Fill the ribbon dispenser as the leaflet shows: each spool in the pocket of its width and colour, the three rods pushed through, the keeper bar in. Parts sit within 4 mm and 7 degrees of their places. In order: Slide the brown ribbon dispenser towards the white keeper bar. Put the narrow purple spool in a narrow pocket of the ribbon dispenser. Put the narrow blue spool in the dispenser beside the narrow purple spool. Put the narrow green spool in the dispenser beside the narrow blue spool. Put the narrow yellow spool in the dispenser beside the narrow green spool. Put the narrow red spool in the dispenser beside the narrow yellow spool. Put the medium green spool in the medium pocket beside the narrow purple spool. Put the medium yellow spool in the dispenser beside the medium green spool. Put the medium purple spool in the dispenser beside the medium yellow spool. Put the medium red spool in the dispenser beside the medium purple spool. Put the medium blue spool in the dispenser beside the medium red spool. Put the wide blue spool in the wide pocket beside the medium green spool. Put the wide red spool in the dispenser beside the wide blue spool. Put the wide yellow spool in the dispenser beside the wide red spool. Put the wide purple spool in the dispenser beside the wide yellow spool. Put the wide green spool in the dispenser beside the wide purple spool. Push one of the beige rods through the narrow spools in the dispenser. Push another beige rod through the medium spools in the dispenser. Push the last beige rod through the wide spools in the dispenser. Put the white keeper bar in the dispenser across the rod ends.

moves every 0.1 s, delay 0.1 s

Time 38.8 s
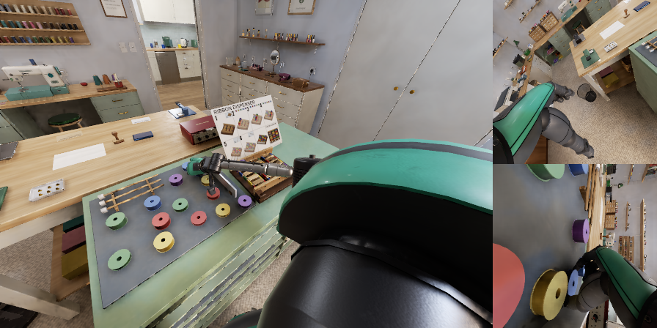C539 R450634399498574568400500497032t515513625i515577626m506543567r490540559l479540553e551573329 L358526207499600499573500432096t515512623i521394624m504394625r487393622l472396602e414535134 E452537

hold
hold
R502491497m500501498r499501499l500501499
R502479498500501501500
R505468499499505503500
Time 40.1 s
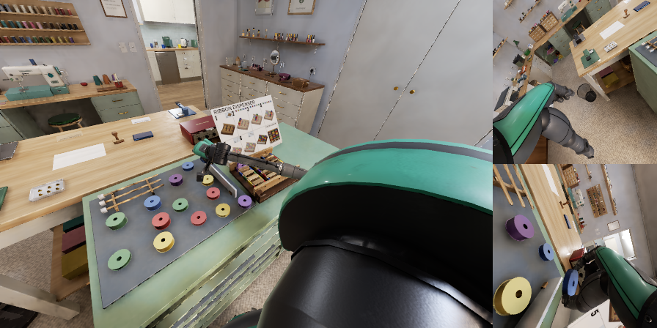C539 R462610399499583556424463553033t515513625i515577625m506545563r490543556l478542550e564577323 L358526207499600499573500432096t515512623i521394624m504394625r487393622l472396602e414535134 E452537

R525490500493529521500
R527491501493529520500
R528494500492528520500
R529496500492528521500
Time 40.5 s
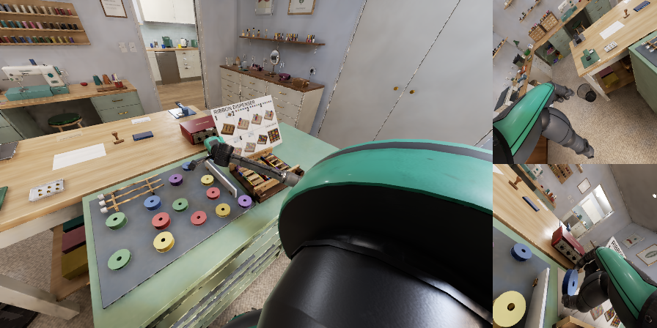C539 R471606399495587548465453581033t515513625i515577625m506545563r490543556l478542550e565585316 L358526207499600499573500432096t515512623i521394624m504394625r487393622l472396602e414535134 E452537

R530498500493529521500
R531500499493529520500
R532502499492529520500e476516491
R533504499492528520500e477514492
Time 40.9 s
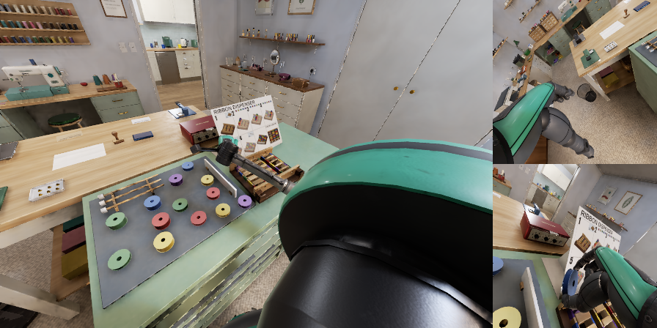C539 R483604399485589543514459590033t515513625i515577625m506545563r490543556l478542550e562592309 L358526207499600499573500432096t515512623i521394624m504394625r487393622l472396602e414535134 E452537

R534505499493528520500e476513492
R535508499492528521500e476513492
R535509499492528521500e476511493
R533510498493525518500
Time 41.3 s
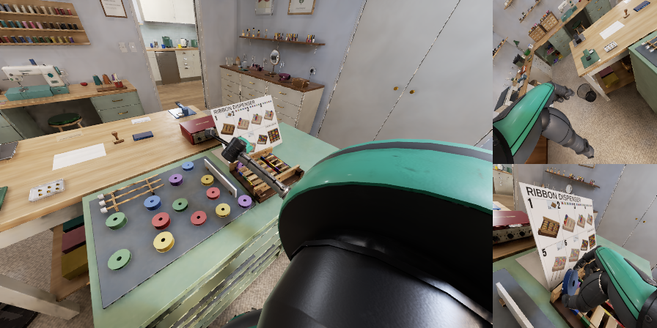C539 R496605399475587542558479579033t515513625i515577625m506545563r490543556l478542550e559597302 L358526207499600499573500432096t515512623i521394624m504394625r487393622l472396602e414535134 E452537

R528510498494521515500
R521509498496515511500
R514506499497510507500
R508504499498505503500
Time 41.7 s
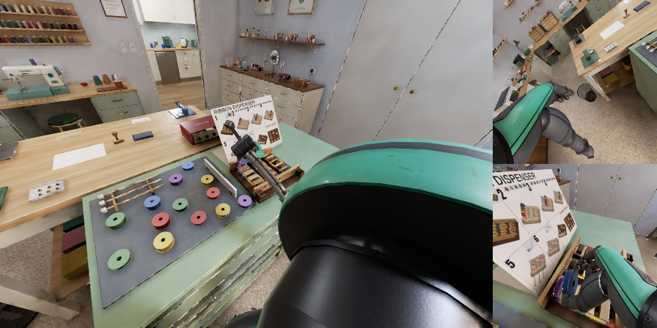C539 R506608399469585543579498561033t515513625i515577625m506545563r490543556l478542550e556600298 L358526207499600499573500432096t515512623i521394624m504394625r487393622l472396602e414535134 E452537

hold
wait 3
R502501498
hold
R502502498
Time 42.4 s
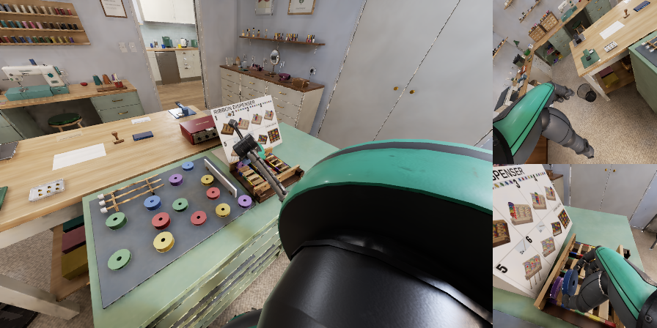C539 R507609399469585543581500559033t515513625i515577625m506545563r490543556l478542550e556600298 L358526207499600499573500432096t515512623i521394624m504394625r487393622l472396602e414535134 E452537

hold
hold
hold
R501509500
R500518502501500501500
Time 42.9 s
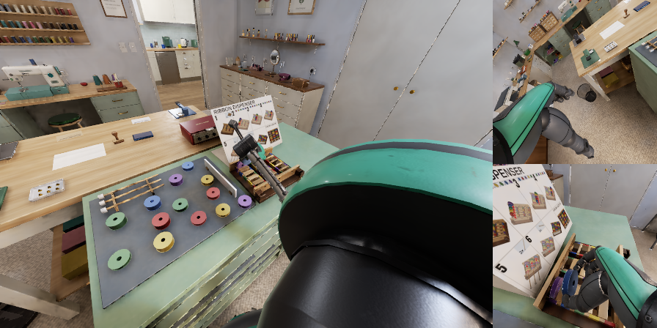C539 R507609399469585543581500559033t515513625i515577625m506545563r490543556l478542550e556601298 L358526207499600499573500432096t515512623i521394624m504394625r487393622l472396602e414535134 E452537

R499524503
R499524502501500501500
R500519501
R501513499
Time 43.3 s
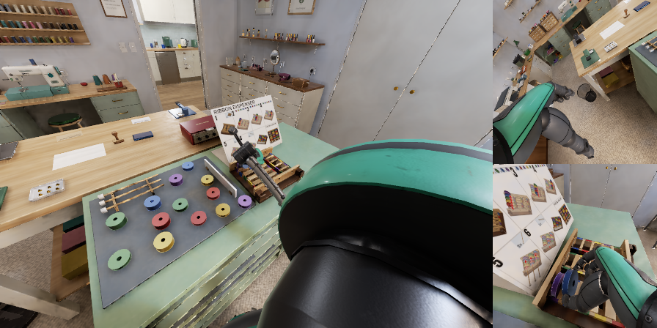C539 R506618401468584544581500559033t515513625i515577625m506545563r490543556l478542550e556602296 L358526207499600499573500432096t515512623i521394624m504394625r487393622l472396602e414535134 E452537

R501508499
R501506499501501501500e490497510
R502505498504501504500
R504506496507500506500
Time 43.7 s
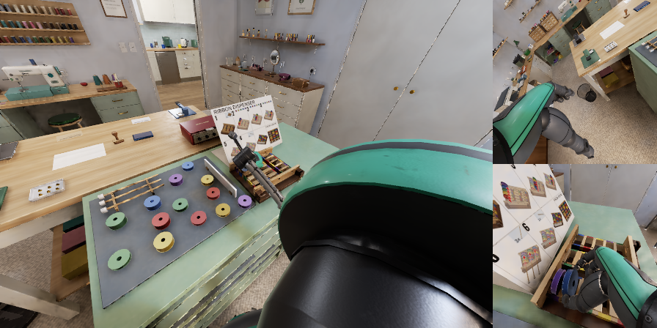C539 R506621401468583545581500558033t515513625i515577625m506545563r490543556l478542550e557602294 L358526207499600499573500432096t515512623i521394624m504394625r487393622l472396602e414535134 E452537

R505507494509500507500
R505508493510500507500
R504509494509500506500
R504508496507500505500
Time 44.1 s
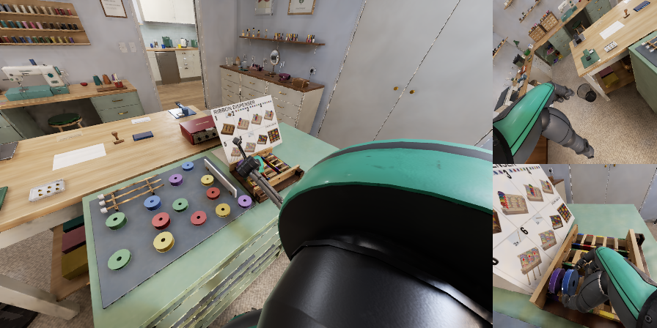C539 R507624400460573555581500558033t515513625i515577625m506545563r490543556l478542550e560604287 L358526207499600499573500432096t515512623i521394624m504394625r487393622l472396602e414535134 E452537

R503505497504500504500
R502503498502500502500
hold
hold
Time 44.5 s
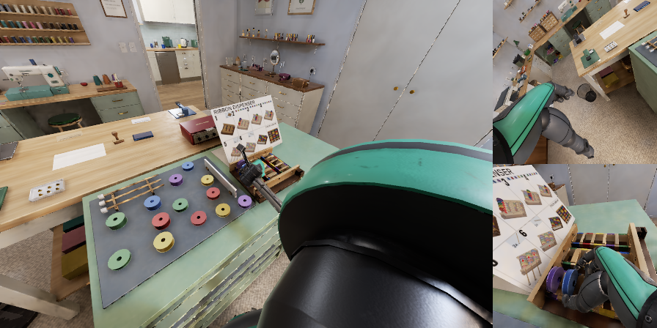C539 R507625399457568559581500558033t515513625i515577625m506545563r490543556l478542550e561604284 L358526207499600499573500432096t515512623i521394624m504394625r487393622l472396602e414535134 E452537

Rt501510499i501490499
Rt500503500i500497500
Rt500499500i500501500
Rt500498500i500501500
Rt500498500i500501500
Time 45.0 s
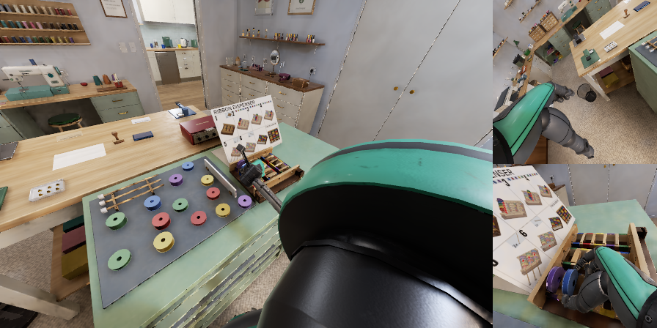C539 R507625399457568559581500558035t515512625i515579626m506545563r490543556l478542550e561604284 L358526207499600499573500432096t515512623i521394624m504394625r487393622l472396602e414535134 E452537

Rt500497500i500502500
Rt500495500i500507500m500499502r500499501l500499501
Rt500493500i500510500m500499506r500499502l500499503
Rt500496500i500508500m500498507r500498506l501498506
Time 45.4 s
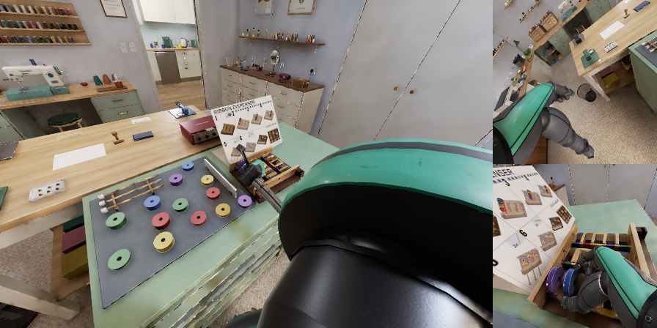C539 R507625399457568559581500558043t515507625i515585626m506544565r490542557l478541551e561604284 L358526207499600499573500432096t515512623i521394624m504394625r487393622l472396602e414535134 E452537

Ri500503500m500499507r500499504l500500504
Rm500500506r500497504l500499502
Rr500498503l500500502
R502499499r500499503
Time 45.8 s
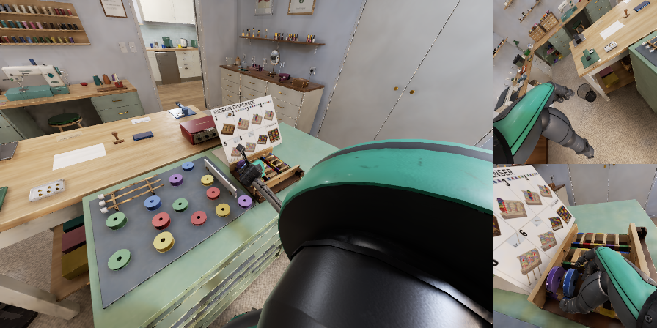C539 R507625399457568559581500558046t515505625i515589626m506543573r490539562l478540556e561604284 L358526207499600499573500432096t515512623i521394624m504394625r487393622l472396602e414535134 E452537

R502491499m500500501r500500502l500500503
R501480498r500500502
R499468497500499499500r500500502l501500502e491497520
R496462494501497497500e492495523
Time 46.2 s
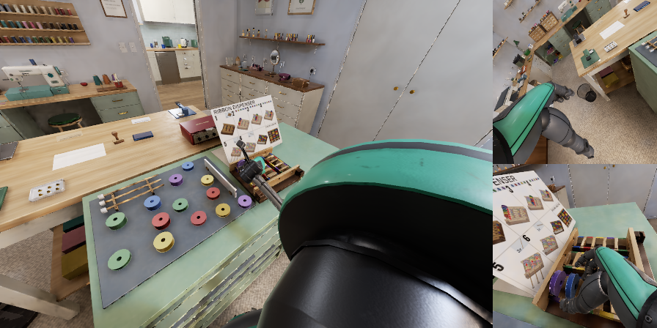C539 R507617399458569559581500559046t515505625i515589626m506543574r490539565l478540559e562604286 L358526207499600499573500432096t515512623i521394624m504394625r487393622l472396602e414535134 E452537

R486469484503491491500r500501501e495496518
R473481471505485484500l500499501e498496513
R464491462507481478500e501496512
R460496458509478476500e500495514
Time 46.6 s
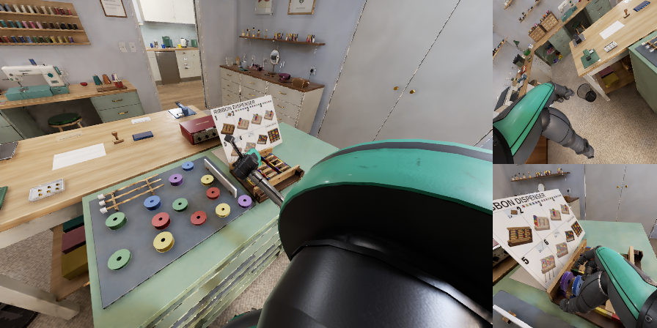C539 R497607389462573556566479572046t515505625i515589626m506543574r490540566l479539560e566602288 L358526207499600499573500432096t515512623i521394624m504394625r487393622l472396602e414535134 E452537

R458500456509477475500e497495516
R458501456509476475500e492496519
R458501456509476475500e487497520
R458503455508476475500e482499521
